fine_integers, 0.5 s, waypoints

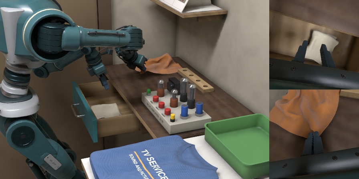R 574 120 843, 64 32 -70, 44 -90 0, 2. L 351 64 820, 34 -2 -94, -8 -100 -1, 34. Base. Camera -286 -1537 1567, 40 82 -41, 90 -44 -1
57410,12043,84265,-26657,-6218,-11272,180,35056,6417,82048,30880,-1200,5421,3365,0,0,0

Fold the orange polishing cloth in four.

53674,7197,84465,-27422,-5247,-10889,78,35102,6348,81954,30883,-1199,5422,3365,-1,-13,1
